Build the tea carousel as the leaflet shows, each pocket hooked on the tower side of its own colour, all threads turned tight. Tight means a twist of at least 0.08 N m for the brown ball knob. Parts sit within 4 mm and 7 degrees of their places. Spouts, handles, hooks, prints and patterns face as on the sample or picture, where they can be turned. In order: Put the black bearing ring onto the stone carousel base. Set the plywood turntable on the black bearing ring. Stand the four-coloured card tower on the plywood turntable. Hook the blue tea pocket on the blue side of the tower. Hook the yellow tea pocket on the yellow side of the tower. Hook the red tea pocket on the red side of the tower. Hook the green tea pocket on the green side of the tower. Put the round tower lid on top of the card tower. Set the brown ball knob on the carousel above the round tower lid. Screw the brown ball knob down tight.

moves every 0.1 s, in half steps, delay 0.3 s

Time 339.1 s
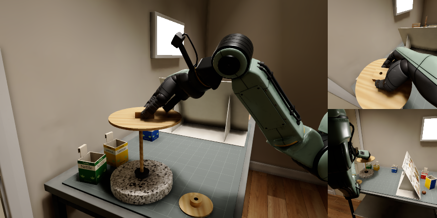C515 R490539382427568501501500600027t519525648i520589650m508554576r486551567e598561361

hold
hold
R502506501
R502512501
R500516500498500499500
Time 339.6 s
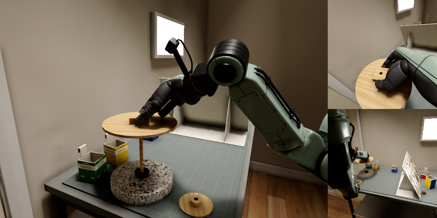C515 R488541379427568500501500600027t519525648i520589650m508554576r486551567e598561359

R500516500
R500512500
R500508500
hold
R503502499
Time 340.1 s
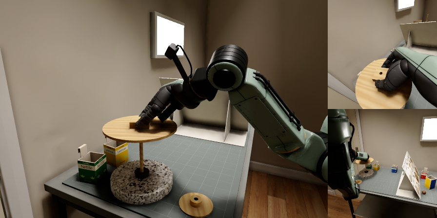C515 R488545379427568500500501600027t519525648i520589650m508554576r486551567e600562360

hold
R502500501
R502502501
R500502500
hold
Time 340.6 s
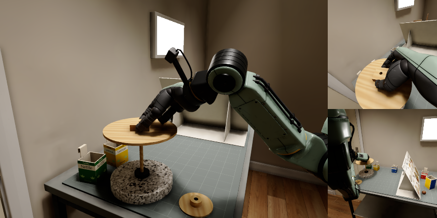C515 R488546379427568500500501600027t519525648i520589650m508554576r486551567e600562360

hold
hold
R500510500
R500524500
R502542501
